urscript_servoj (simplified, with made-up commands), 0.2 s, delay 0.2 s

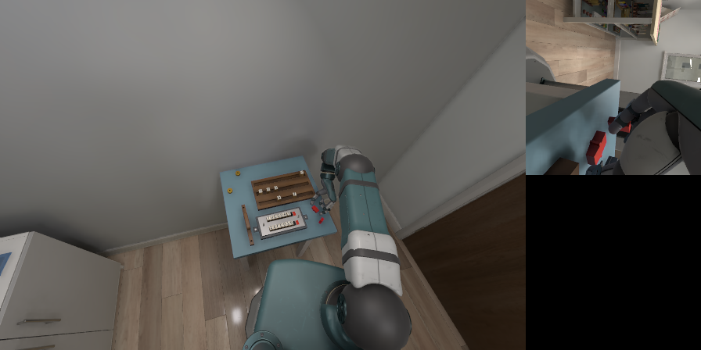R joints -4 88 52 98 120, 469 53 20, -56 48 -67, -67 -74 4, 28, tips 15 17 124, 15 77 126, 7 43 74. Torso joints 760. Base. Head 14 56. Camera 9 191 899, 54 14 -83, 25 -97 0
servoj([-0.0767, 1.5366, 0.9136, 1.7185, 2.1020])
rq_move(182)
set_thumb([0.015, 0.017, 0.124])
set_index([0.015, 0.077, 0.126])
set_middle([0.007, 0.043, 0.074])
set_torso([0.760])
set_base([0.000, 0.000, 0.0000])
set_head([0.2510, 0.9793])

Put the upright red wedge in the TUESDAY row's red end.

servoj([-0.0626, 1.2967, 1.2168, 1.5469, 1.9751])
rq_move(181)
set_thumb([0.015, 0.018, 0.124])
